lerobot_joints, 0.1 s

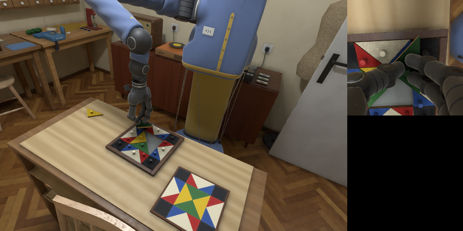R joints 107 38 -119 117 -68 4 1, 669 -190 90, 0 0 -100, -96 26 0, 1, tips 0 -12 177, 15 9 177, -15 14 179. Torso joints 687. Base. Camera 1279 177 663, -76 -25 -60, -38 92 9
{"j1.pos": 106.7, "j2.pos": 38.0, "j3.pos": -118.6, "j4.pos": 116.8, "j5.pos": -68.5, "j6.pos": 3.6, "j7.pos": 1.4, "grip.pos": 1, "thumb_x.pos": 0.0, "thumb_y.pos": -12.0, "thumb_z.pos": 176.8, "index_x.pos": 15.2, "index_y.pos": 8.9, "index_z.pos": 177.3, "middle_x.pos": -15.2, "middle_y.pos": 14.4, "middle_z.pos": 178.7, "t1.pos": 687.0, "forward.pos": 0.0, "left.pos": 0.0, "turn_left.pos": 0.0}

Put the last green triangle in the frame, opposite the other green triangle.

{"j1.pos": 105.2, "j2.pos": 33.3, "j3.pos": -117.2, "j4.pos": 113.9, "j5.pos": -68.1, "j6.pos": 3.9, "j7.pos": 2.8, "grip.pos": 0, "thumb_x.pos": 0.0, "thumb_y.pos": -8.7, "thumb_z.pos": 175.2, "index_x.pos": 15.2, "index_y.pos": 9.1, "index_z.pos": 177.3, "middle_x.pos": -15.2, "middle_y.pos": 10.5, "middle_z.pos": 177.2, "t1.pos": 687.3, "forward.pos": 0.0, "left.pos": 0.0, "turn_left.pos": 0.0}
